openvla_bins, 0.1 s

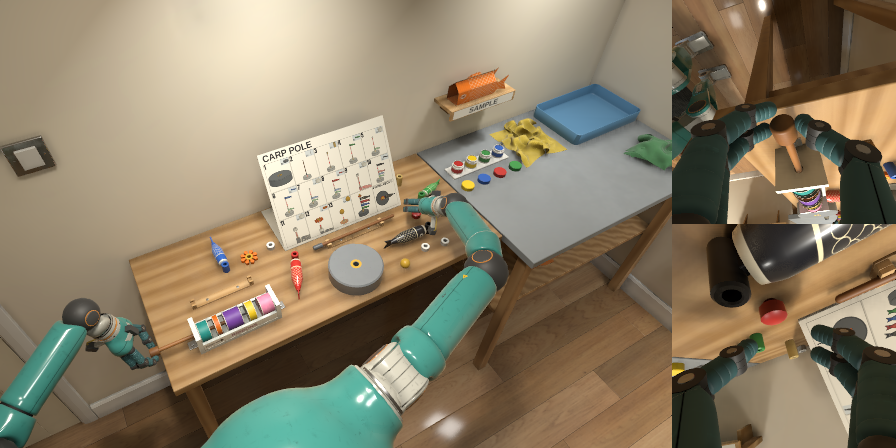R 260 -54 1545, -25 -2 97, -97 -7 -25, 50, tips 0 -34 145, 12 33 147, -12 33 147. L -461 318 1218, 32 54 78, -21 -76 61, 18, tips 0 18 146, 12 -15 147, -12 -18 147. Base. Camera 1151, 0 -68 -73

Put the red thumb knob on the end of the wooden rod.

128 128 128 128 128 128 101 128 128 128 128 128 128 128 128 128 130 127 129 128 128 128 29 128 128 128 128 129 128 128 128 128 128 128 128
